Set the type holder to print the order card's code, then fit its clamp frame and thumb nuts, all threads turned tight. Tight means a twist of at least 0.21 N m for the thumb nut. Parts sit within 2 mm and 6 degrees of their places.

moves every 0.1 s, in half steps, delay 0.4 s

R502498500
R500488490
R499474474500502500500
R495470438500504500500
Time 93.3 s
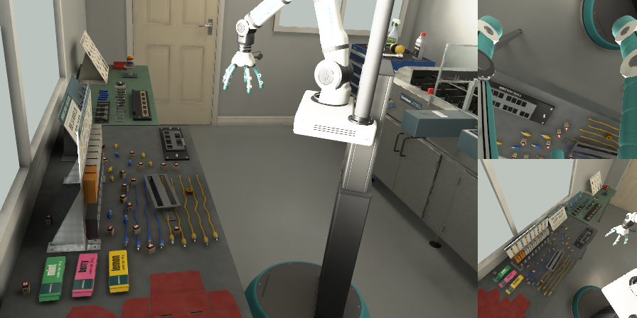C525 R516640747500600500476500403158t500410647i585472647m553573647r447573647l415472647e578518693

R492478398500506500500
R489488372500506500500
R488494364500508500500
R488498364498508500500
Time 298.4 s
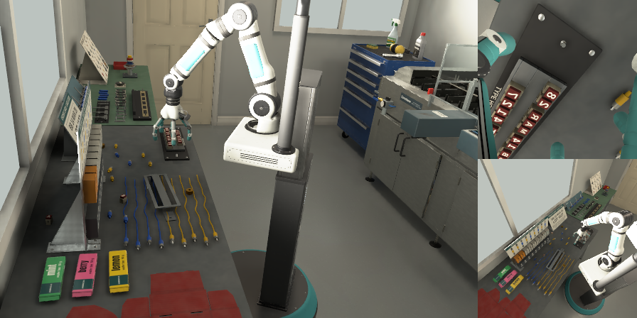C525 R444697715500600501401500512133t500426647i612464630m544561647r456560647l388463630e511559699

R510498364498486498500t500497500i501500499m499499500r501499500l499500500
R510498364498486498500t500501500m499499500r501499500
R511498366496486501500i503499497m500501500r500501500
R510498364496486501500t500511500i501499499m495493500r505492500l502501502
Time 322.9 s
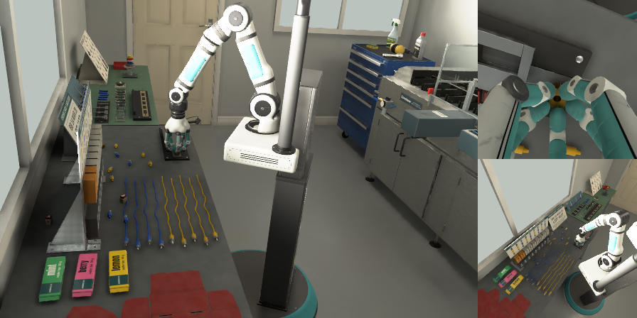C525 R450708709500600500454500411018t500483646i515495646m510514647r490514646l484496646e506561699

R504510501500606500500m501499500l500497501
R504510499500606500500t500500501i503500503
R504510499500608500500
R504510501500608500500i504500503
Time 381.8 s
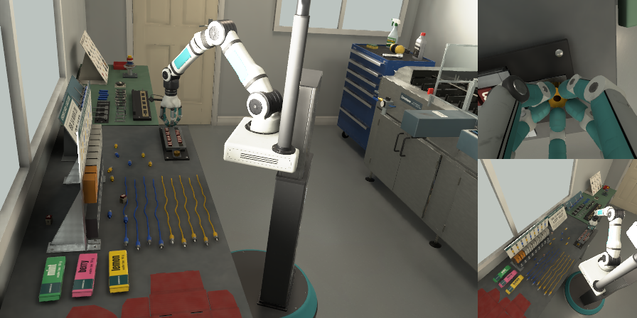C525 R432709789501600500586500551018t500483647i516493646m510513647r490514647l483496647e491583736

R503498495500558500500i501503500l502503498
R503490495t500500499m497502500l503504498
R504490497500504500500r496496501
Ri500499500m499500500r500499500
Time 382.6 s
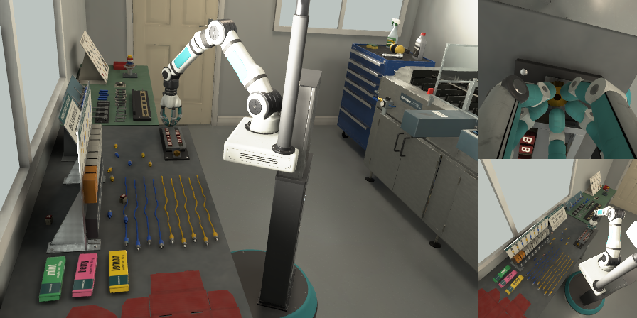C525 R432708788500600500588500452018t500483646i516497647m509515646r489513646l483493647e492582735

R500500502500490500500i505498500
R502500502500452500500
R502498500500414500500
R502498500500398500500
R502498500500396500500
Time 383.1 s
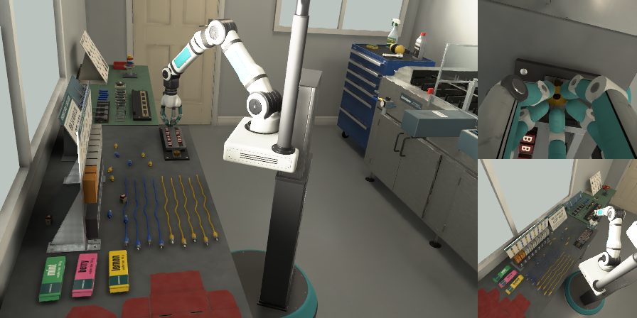C525 R432708789500600500588500452022t500481647i518494646m511515646r489515646l482494647e492582735

R502498500500394500500
R502498498500394500500
R502498498498394500500
R502498500498394500500
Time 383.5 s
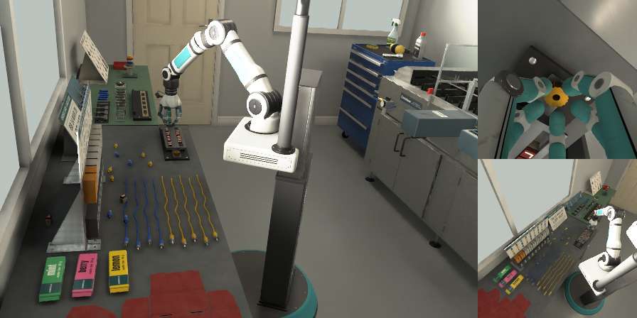C525 R432708789501600500600499494030t500477647i521493646m514519646r487518646l478493647e492583735

R502500500500394502500
R502500500500394502500
R502498500500394500500
R502498500500394500500
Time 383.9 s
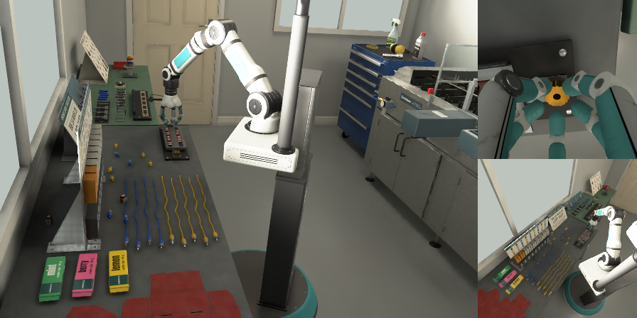C525 R432708789501600500568499573030t500477647i521493647m514519646r487518646l478493647e492582735

R502498500500394500500
R502500500500406500500
R502508500500444500500
R502514500500480500500
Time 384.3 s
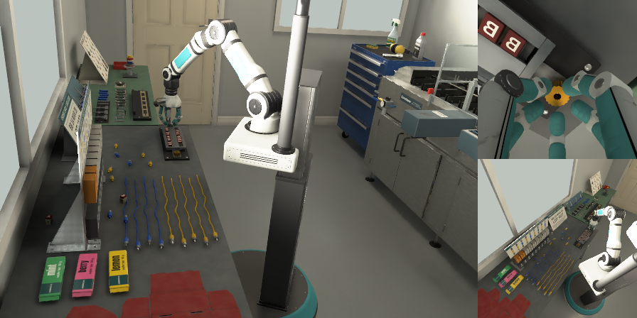C525 R432708789500600500495500600030t500477647i521493647m514519646r487518646l478493647e492582735

R500514500
R500510500
hold
hold
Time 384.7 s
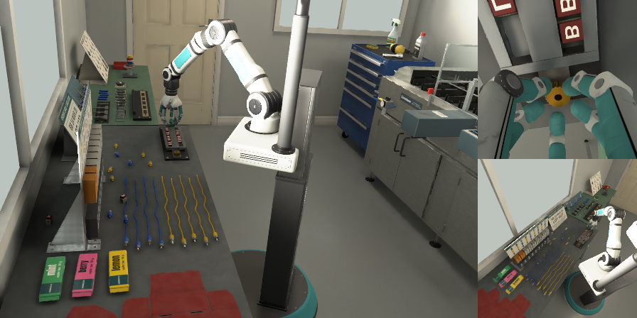C525 R432709789500600500438500579030t500477647i521493647m514519646r487518646l478493647e492583735

Rt500501500l501500500
Rt500504500i496501500m498497500r502497500l504501500
R502500498m497496500
Rt500502500i499500500l504501500
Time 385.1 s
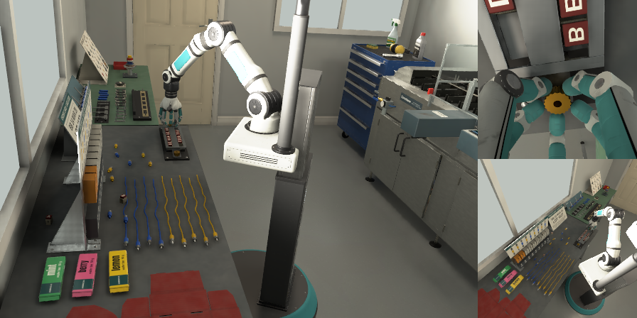C525 R432712789500600500436500576030t500477647i522493647m514519646r487518646l478493647e491584736

Rt500504497i493502496m497496497r503496497l506502496
Rt500509495i487504492m493491493r507490493l513504492
Rt500510495i486505492m493490493r508490493l513504492
Rt500510495m493489493r508490493l513504492
R502496500t500511494i485505491m492488492r509488492l515504491
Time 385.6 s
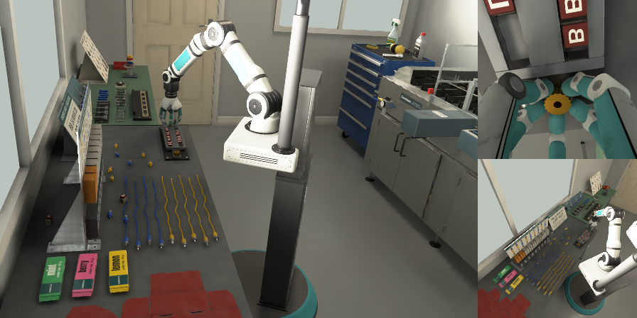C525 R432712789500600500436500577025t500479647i520493647m512517647r488516647l481494647e491584736

Ri484505491
Rm492487492
Rl515504492
hold
hold
R502494500
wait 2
R502494500500512500500t500513492i481507488m490484489r510485489l519504488
R502494500500526500500t500515491i478508486m488482487r512483487l521505487
R502494500500530500500t500516491r512482486l522505486
R502494500500530500500
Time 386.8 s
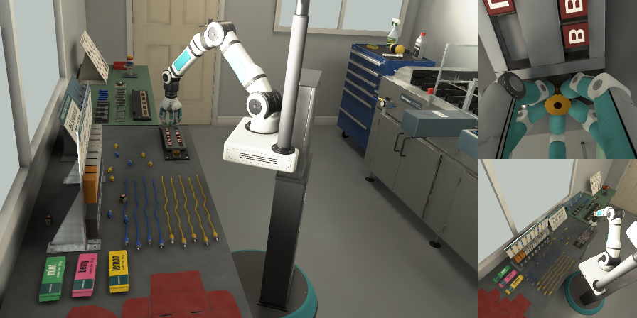C525 R432712789500600500436500577022t500481646i519494646m511516645r489515645l482495646e491584736

R500494498500530500500i478510485m486483486r510481487
R500494498500530500500
R500494498502532500500i478512485r508480487l521503487
R502494498502530502500
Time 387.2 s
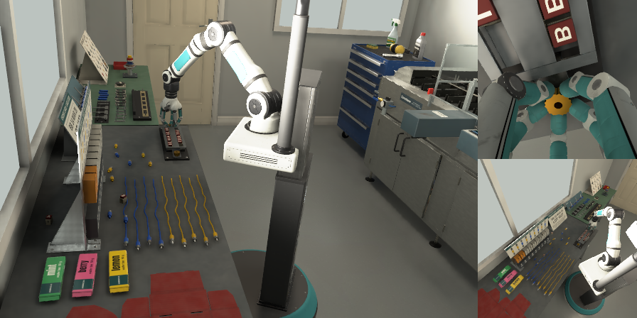C525 R432712789500600500450500587022t500481645i518492646m513515645r491516645l483495645e491584736

R502494498500518502500
Ri479513485m484484487r508479487l522502487
hold
hold
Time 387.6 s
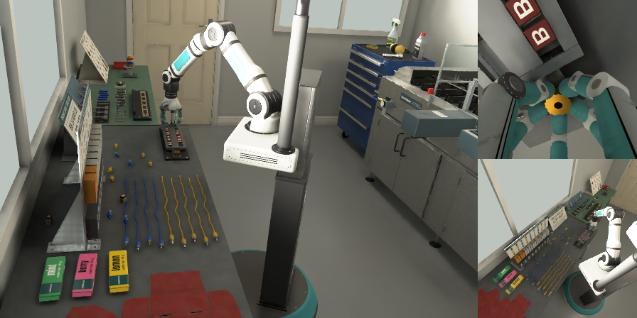C525 R432712789500600500471500596022t500481645i518492645m513514645r491516645l483496645e491584736

R500494498500512500500
R500494498500522500500i479514485r507478487l522501487
R500494498500526500500
R500494500500528500500
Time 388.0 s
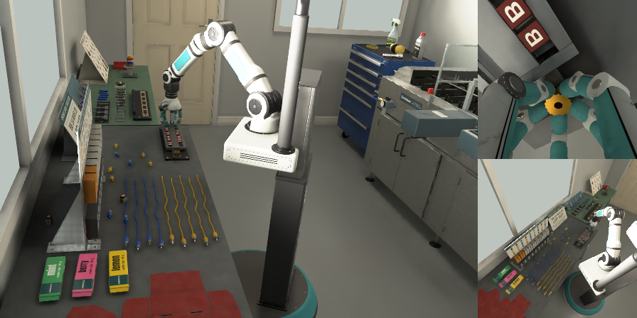C525 R432712789500600500475500597022t500481645i518492646m513515645r491516645l483496645e491584736

R502494500500528500500
R502494498502524500500m484485487r506478487l522500487
R500494498502516500500
hold
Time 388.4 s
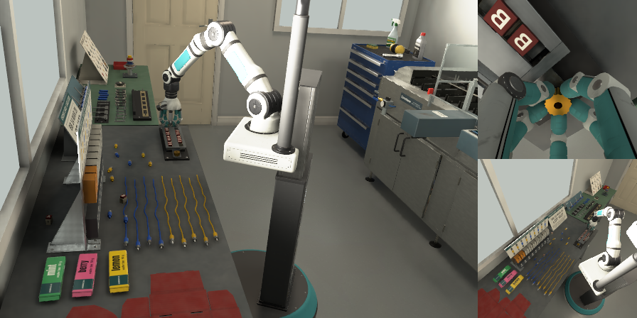C525 R432712789500600500489500599022t500481645i519493646m513515645r491516645l483495645e491584736

Rt501516491m483486487
hold
R502498498500500500500
hold
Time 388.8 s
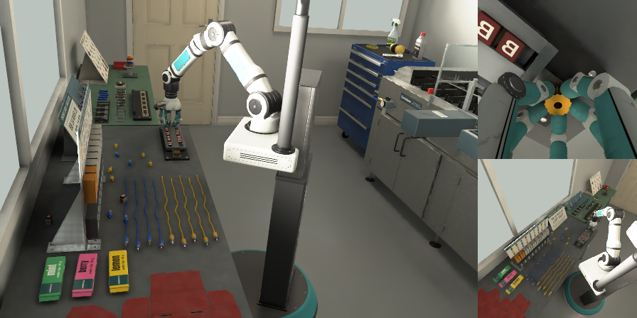C525 R432712789500600500502500600022t500481645i519494646m513514645r491516645l483495645e491584736

Rt501516491i479513485m482486486r505477486
hold
Rt501513493i481511488m486486489r505480489l519502490
Rt500506497i492505496m493495496r502491496l508500496
Rt500499500i500499500m501500500r501500500l500500501
R502494500i501500500r500501500l499500500
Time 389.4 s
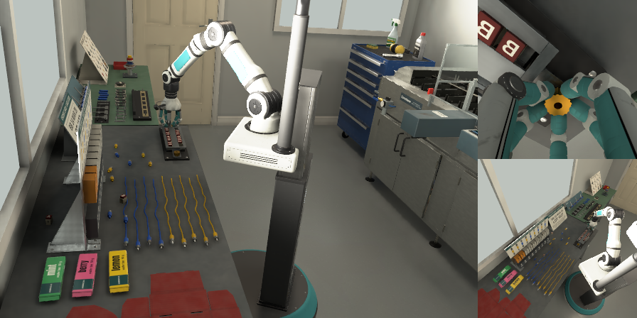C525 R432712788500600500501500600022t500481645i519494645m512515645r490516645l483495645e491584736

R500490502500504500500m500501500
R500484502m499500499
R500478500500502502500l501500499
R502476500r500499499
R502474500r499500500l500499500
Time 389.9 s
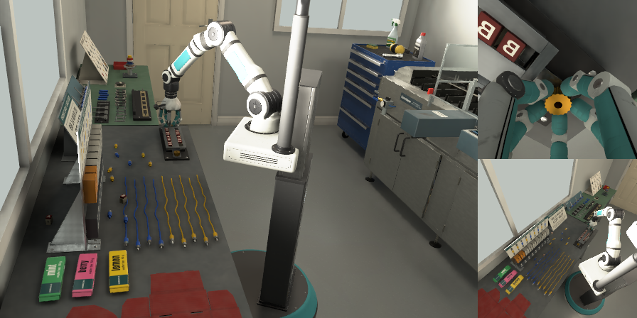C525 R432712789501600500502500600026t500479646i520492646m514516646r490518646l481495646e491584736

R503470493500492500500t500498500i501500500m500501501r498501500l499499500
R505468483500478500500t500498501m500502502r498501501l498499501
R510474466500454500500t500498501i501500501r498501501
R515486449500430500500m500502501l498499501
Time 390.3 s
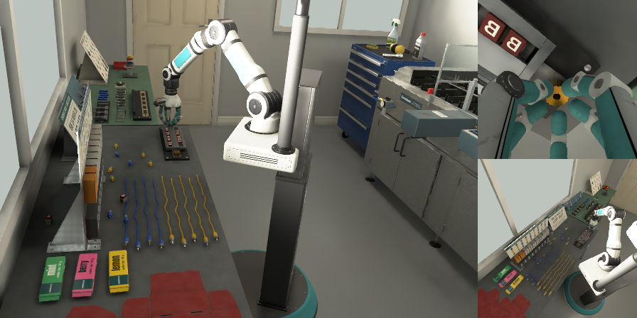C525 R432708789500600500503500600024t500480646i520493646m513516645r490517645l481495646e492582735

R515492438500416500500t500499500
R517496436500410500500
R517498436500408500500
R517500436500410498500
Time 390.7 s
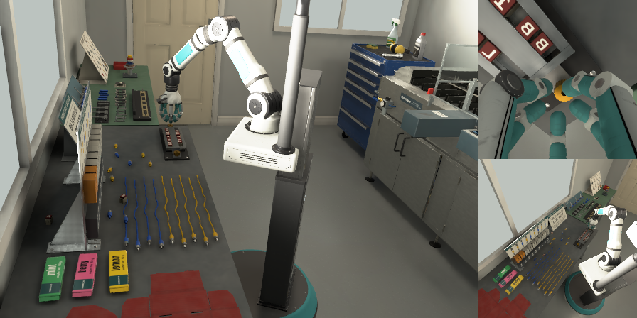C525 R433703785500600500486500599028t500478646i521493646m513517647r488518646l480494646e495578732

R517498434500410498500
R517498436500410500500
R517498436498410500500
R517498436498410500500
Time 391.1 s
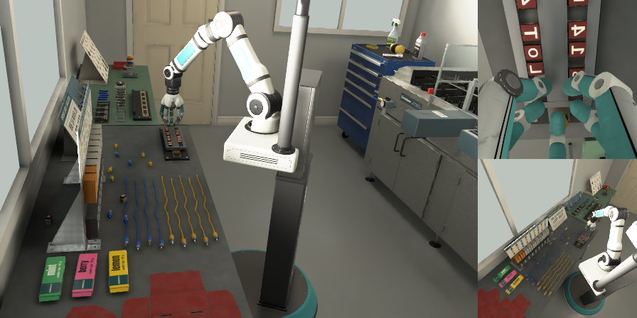C525 R437702770499600501422499563029t500477646i521493647m513518647r487518646l479493647e498572724

R515498436500410500500
R517498436500410500500
R517500436500410498500
R517498438500410498500
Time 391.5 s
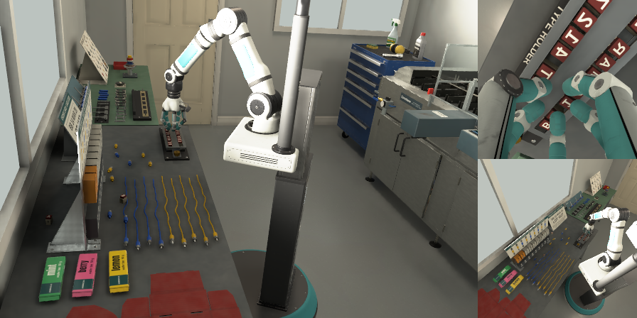C525 R440702756500600500400500500029t500477646i521493647m513518647r487518646l479493647e501568718

R517498438498410500500
R517498436498410500500
R517498436500410500500
R517500438500410500500
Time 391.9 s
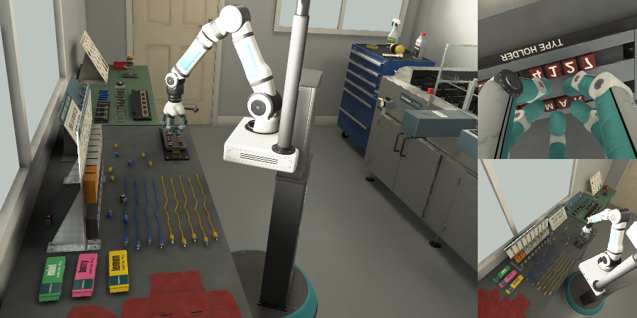C525 R443702742500600501422501438029t500477646i521493647m513518647r487518646l479493647e504564711

R517498438498410500500
R517498438498410500500
R517504438498412500500
R516512442500416500500
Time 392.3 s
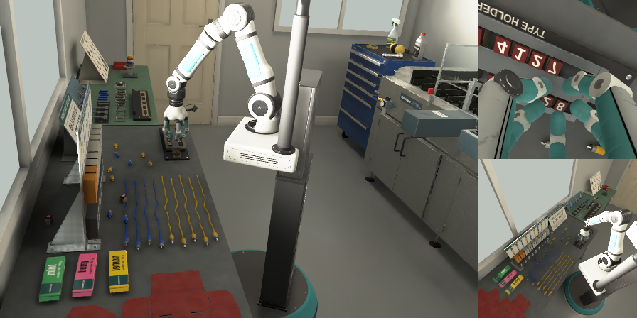C525 R446702728500600501478501402029t500477646i521493647m513518647r487518646l479493647e507562705

R511522457500438500500
R508534476498464500500
R505532491498484500500
R504524499
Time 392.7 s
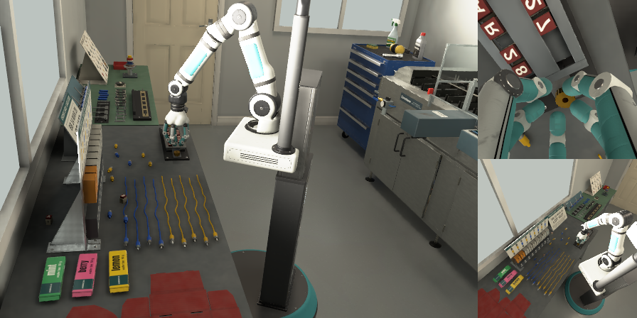C525 R449702716500600500536500407029t500477646i521493647m513518647r487518646l479493647e510560700

R502516502
R502512502
R502506502
hold
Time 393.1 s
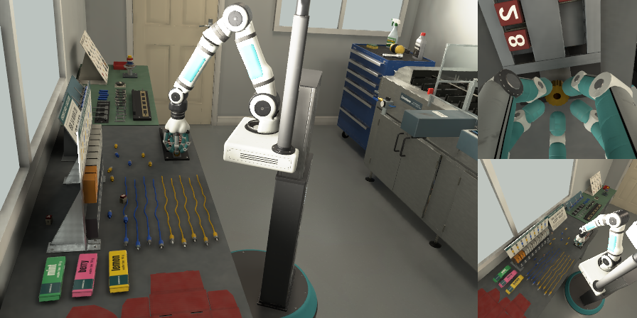C525 R450709709500600500565500424029t500477646i521493647m513518647r487518646l479493647e506561698

hold
hold
hold
R502500502
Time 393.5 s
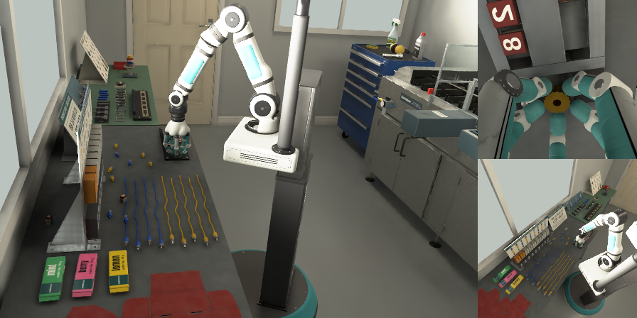C525 R450712709500600500564500423029t500477646i521493647m513518647r487518646l479493647e503562699

R502502502
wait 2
R502498502
hold
Rt500502500i497501500m498497500r501498500l503501500
Rt500501500i498500499m499499499r500499500l501500499
Rt500506498i491503496m495492496r505493497l509503496
Rt500512494i483505490m490486490r510486491l517506490
Rt500517490i476508484m486480485r514480485l524508485
Ri477507485m487482486r513482486
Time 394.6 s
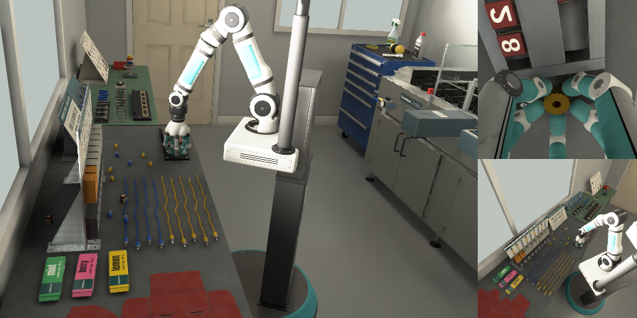C525 R450712709500600500564500423028t500478646i521494647m513518647r488517646l479493647e503563699

Rm487483487
Rr512482487
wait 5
R502494502
hold
Ri477505486
hold
hold
R502494502500508500500
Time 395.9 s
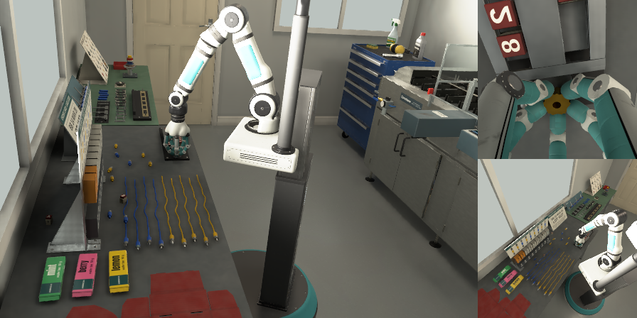C525 R450712709500600500564500423021t500480645i518495645m510514645r490515645l482494645e503563699

R502494502500520500500
R502494502500526500500r511481486l522507486
R502494502500526500500
R503494504500526500500i478507486r509480486l522505486
R503494504500526500500i479509486l522503486
R503494504500518500500m484485487r508479486l523501486
R503494504500508500500
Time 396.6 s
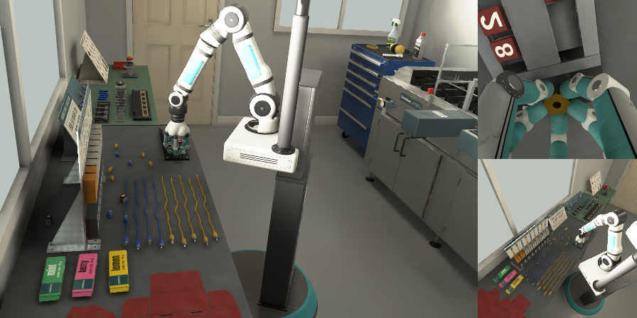C525 R450712709500600500555500416021t500480645i518493645m512514645r491516645l482495645e503563699

Ri481512487m483487487r507478486l524499486
hold
Ri481513487m482487487l524498486
R502494502500506500500
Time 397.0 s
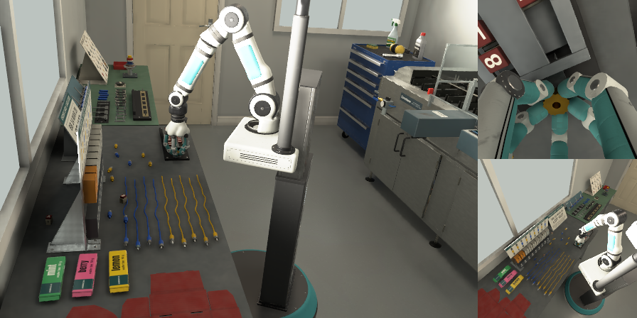C525 R450712709500600500540500408021t500480645i517492645m513512645r492516645l481497645e503563699

R502494502500510500500i481513487m481488487r507478486l525496486
R503494504500512500500
R503494504500512500500i482515487m480488487r506477486l525495486
R503494504500510500500
Ri482516487m479489487l526493486
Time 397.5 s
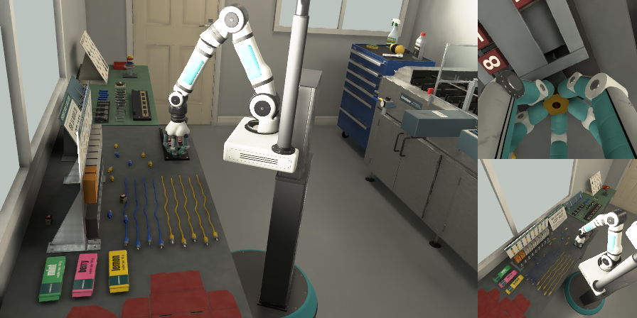C525 R450712709500600500537500407021t500480645i517492645m513512645r491516645l481497645e503563699

hold
Ri483517487r505476486l526492486
hold
R502496502500508502500i483518486m478490486l526492485
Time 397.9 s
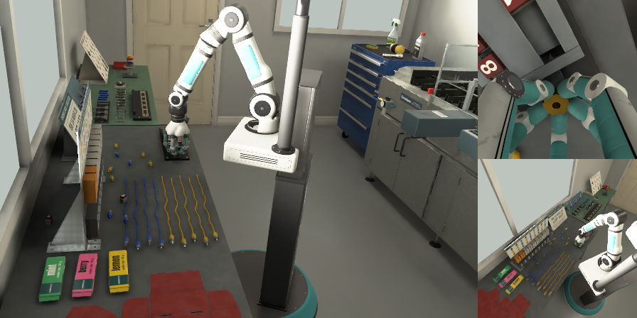C525 R451712709500600500532500405021t500481645i516492645m513512645r491516645l481497645e503563699

R502496502500514500500
R503496504500518500500
R503496504500520500500i483518486m477490486r505476485l527492484
R503496504500516500500
Ri484519486m477490486l527491484
Ri483519486m484486487l526495485
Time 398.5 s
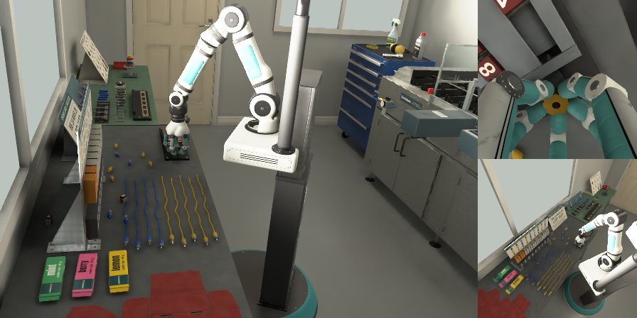C525 R451712709500600500527500404021t500481645i517492645m512513645r490515645l481495646e503563699

Ri485518487m487484487r506475485l512513492
R502498502500500500500i485509490m489483487l509518493
Ri485503492l512521490
Ri486497493l514521488
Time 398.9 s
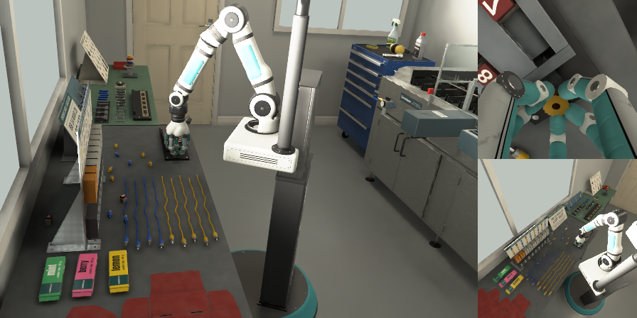C525 R451712710500600500520500402022t500481644i516494645m506517644r489516645l491482642e503563699

Ri487494495m489483488r508475484l514520489
Rt500514493i488495495m490484489r510477485l515518489
Rt500507497i494498498m495492495r505489494l508507495
Rt500500499i500501500m499500500r500500501l500501500
Rt500499499m500501500r499500500l499500500
Ri500500499r499500500l498501500
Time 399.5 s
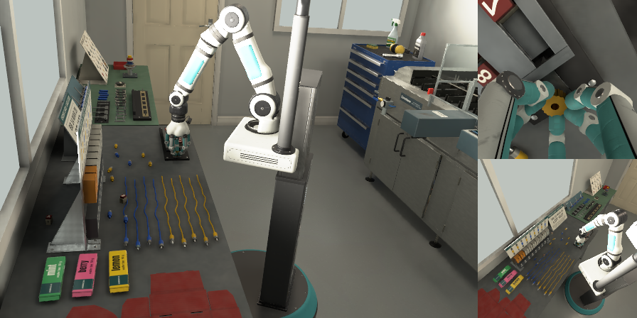C525 R451712710500600500521500402022t500481645i515506643m506516644r488516645l489483643e503563699

Rt500499499i501499499m500501499r499500499
Rt500498500i501499499m501501499r499500499l498501500
Rt500493501i506496501m504505500r496504500l494500501
Rt500487502i513489503m509508501r493509500l488502502
Rt500480502i515487503m512510502r492511501l484504503
Rt500474503i515487503m512510502r492511501l482504503
Rt500468503i514490502m511510502r493510501l483502502
R499502506t500465504m507507501
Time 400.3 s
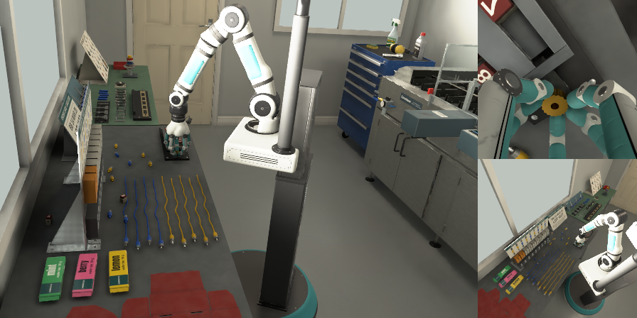C525 R451712709501600500520500402027t500479644i518505643m508519644r487518646l485482643e503563699

Rt500464504l493500500
Rt500462505i503498500
Rt500461505
Rt500460505
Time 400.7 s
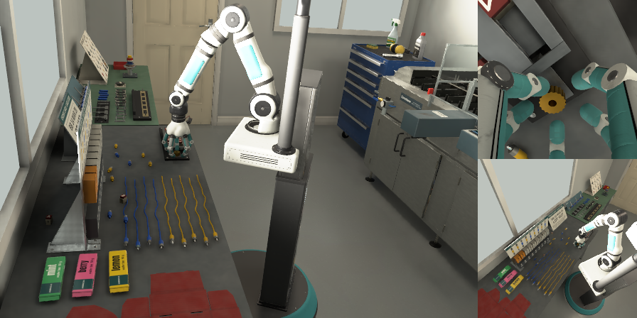C525 R451712709501600500520500402049t500473642i533492646m519529646r479529647l469486646e504562699

R496502513t500459505r500501500
R494498513498502500500t500457505
R494492513t500456504
R495488515t500455504
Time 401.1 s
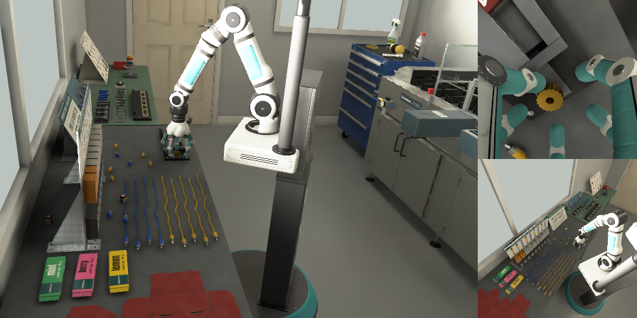C525 R452711708501600501520501402062t500467641i541487647m525534647r475534647l460486647e504562698

R495484515t500456503
R495476515t500456502
R493464518
R498462511t500479500
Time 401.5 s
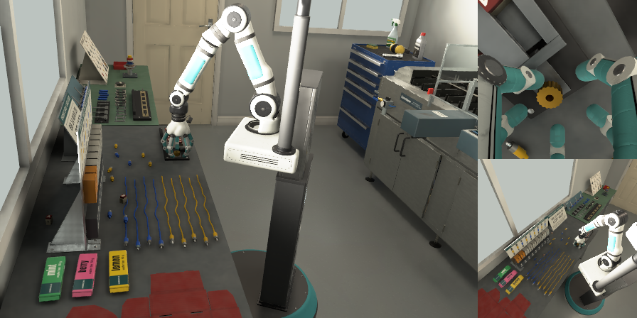C525 R452711708501600501520501402064t500465643i541487647m525534647r475535647l460486647e505562698

R500444500t500523501
R502420498t500533501
R502410500t500527499
R502410502t500514499
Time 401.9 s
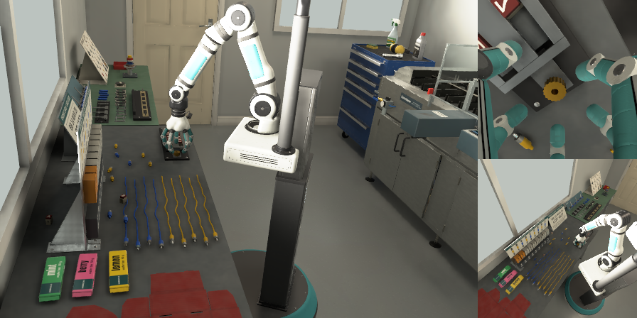C525 R451705710500600500519500402090t500426647i541487647m525534647r475535647l460486647e509560698

R500432502t500505499
R502464502
R500488502
hold
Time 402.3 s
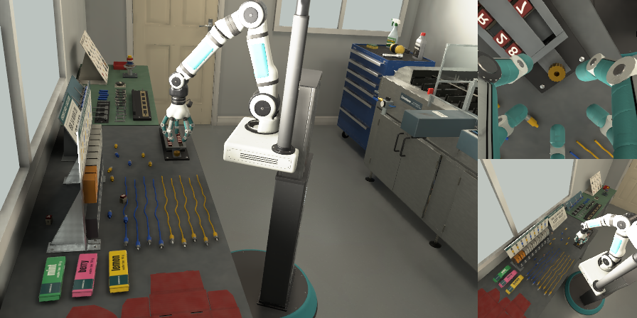C525 R451690710500600500519500402073t500452648i541487647m525534647r475535647l460486647e522556695

hold
hold
hold
hold
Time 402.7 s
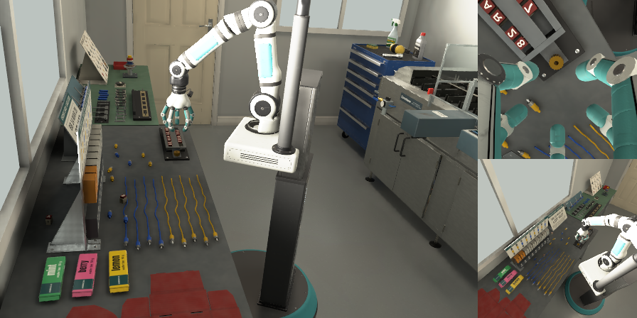C525 R451681709500600500519500402070t500457647i541487647m525534647r475535647l460486647e529555694

hold
R502500502
hold
hold
R500500502
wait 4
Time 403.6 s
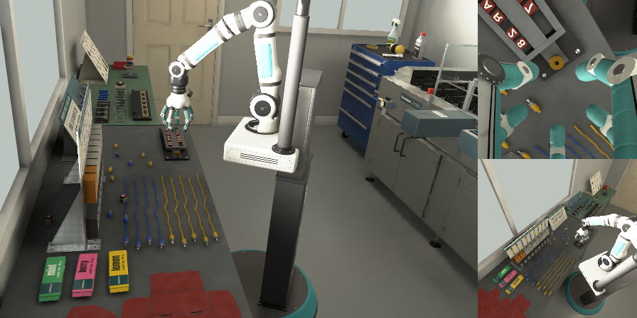C525 R450681710500600500519500402070t500457647i541487647m525534647r475535647l460486647e529555694

hold
hold
hold
hold
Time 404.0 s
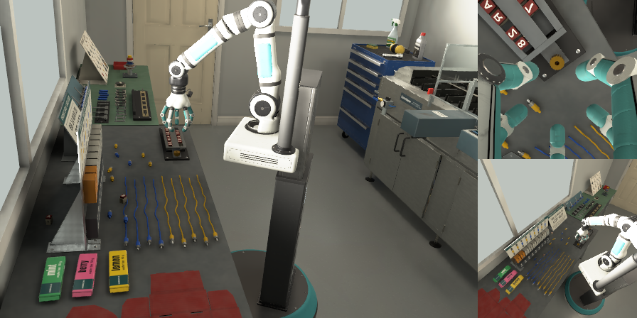C525 R450681710501600500519500402070t500457647i541487647m525534647r475535647l460486647e528555694

hold
hold
hold
hold
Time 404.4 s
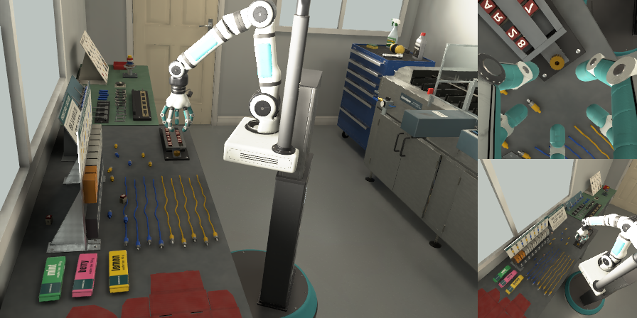C525 R450681710500600500519500402070t500457647i541487647m525534647r475535647l460486647e528555694

done
